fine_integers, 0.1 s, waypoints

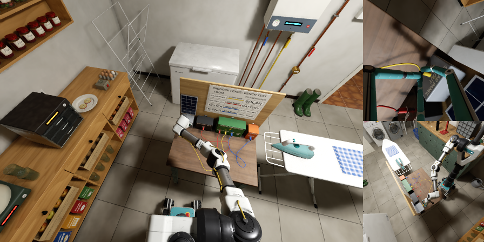R 765 6 851, 42 -7 -91, 89 -16 42, 10, tips 0 -13 167, 7 -7 197, -7 -7 196. Base. Camera 45 2 2002, 56 3 -83, 6 -100 0
76525,558,85129,21287,17866,3990,964,0,-1306,16705,730,-714,19683,-720,-749,19628,0,0,0

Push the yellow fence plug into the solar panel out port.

76026,530,85129,21240,17647,4137,2312,0,-1321,16712,-2261,-24,18633,1862,241,18977,22,-22,-2
